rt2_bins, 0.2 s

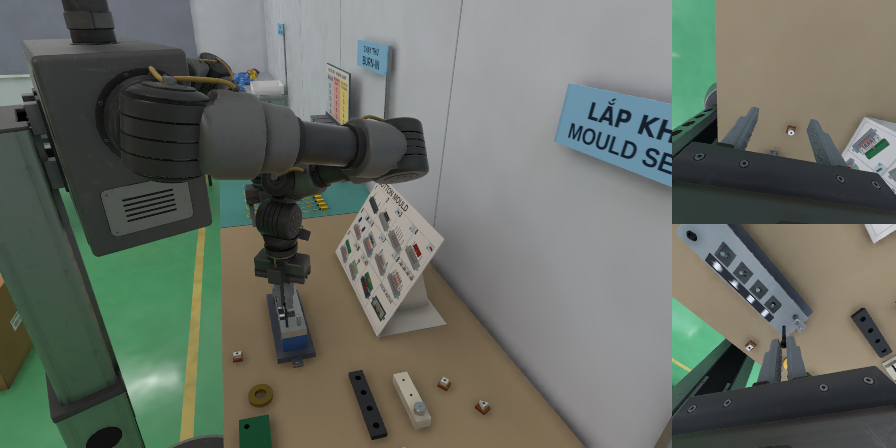R 284 -115 150, 0 0 -100, 62 -78 0, 9. L 440 275 143, 0 0 -100, 93 -37 0, 68. Base. Camera -54 -774 728, 52 72 -46, 81 -59 0

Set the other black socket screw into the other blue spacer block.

0 128 128 124 128 128 128 254 128 128 128 128 128 128 97 128 128 128
